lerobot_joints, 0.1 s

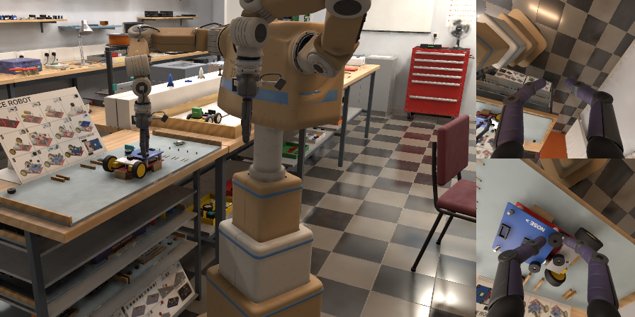R joints 93 46 -114 116 -69 -8 99, 323 -303 92, 0 0 -100, 51 86 0, 30, tips 0 -24 146, 0 23 147. L joints 140 46 -122 127 -75 29 37, 308 308 301, 0 -1 -100, 63 78 0, 31, tips 0 24 146, 0 -23 147. Torso joints 608. Base. Camera 907 1163 588, -53 -79 -32, -83 55 2
{"right_j1.pos": 93.1, "right_j2.pos": 46.2, "right_j3.pos": -113.8, "right_j4.pos": 116.0, "right_j5.pos": -69.2, "right_j6.pos": -7.7, "right_j7.pos": 98.9, "right_grip.pos": 24, "right_thumb_x.pos": 0.0, "right_thumb_y.pos": -23.8, "right_thumb_z.pos": 145.7, "right_index_x.pos": 0.0, "right_index_y.pos": 22.9, "right_index_z.pos": 146.6, "left_j1.pos": 139.7, "left_j2.pos": 46.3, "left_j3.pos": -121.6, "left_j4.pos": 127.5, "left_j5.pos": -75.1, "left_j6.pos": 29.5, "left_j7.pos": 37.1, "left_grip.pos": 24, "left_thumb_x.pos": 0.0, "left_thumb_y.pos": 23.9, "left_thumb_z.pos": 145.8, "left_index_x.pos": 0.0, "left_index_y.pos": -23.3, "left_index_z.pos": 146.8, "t1.pos": 608.3, "forward.pos": 0.0, "left.pos": 0.0, "turn_left.pos": 0.0}

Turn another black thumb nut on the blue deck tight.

{"right_j1.pos": 93.7, "right_j2.pos": 45.6, "right_j3.pos": -115.0, "right_j4.pos": 115.9, "right_j5.pos": -68.7, "right_j6.pos": -7.5, "right_j7.pos": 71.3, "right_grip.pos": 24, "right_thumb_x.pos": 0.0, "right_thumb_y.pos": -23.0, "right_thumb_z.pos": 145.7, "right_index_x.pos": 0.0, "right_index_y.pos": 23.0, "right_index_z.pos": 146.5, "left_j1.pos": 139.7, "left_j2.pos": 46.3, "left_j3.pos": -121.6, "left_j4.pos": 127.5, "left_j5.pos": -75.1, "left_j6.pos": 29.5, "left_j7.pos": 37.1, "left_grip.pos": 25, "left_thumb_x.pos": 0.0, "left_thumb_y.pos": 23.9, "left_thumb_z.pos": 145.8, "left_index_x.pos": 0.0, "left_index_y.pos": -23.7, "left_index_z.pos": 147.0, "t1.pos": 608.2, "forward.pos": -0.1, "left.pos": -0.1, "turn_left.pos": 0.0}
